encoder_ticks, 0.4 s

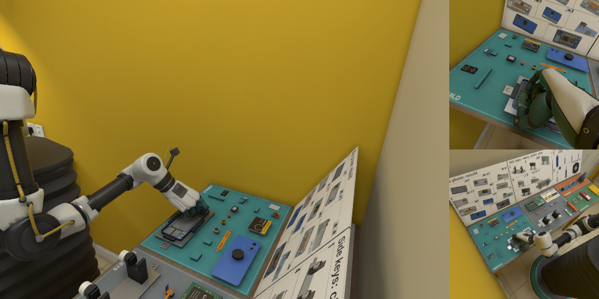R joints -14 12 113 -23 -76 99, 368 -368 17, 40 10 -91, 11 -99 -6, 24, tips 17 20 107, 16 73 108, 6 44 67, -10 42 60, -22 40 55. Torso joints 428. Base. Camera -161 -843 521, 77 52 -37, 56 -83 1
1892,2181,3329,1785,1179,3172,24,17,20,107,16,73,108,6,44,67,-10,42,60,-22,40,55,428,0,0,2048

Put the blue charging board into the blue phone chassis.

1888,2185,3345,1789,1165,3169,24,17,20,107,16,74,107,6,43,74,-10,41,64,-22,40,57,428,0,0,2048
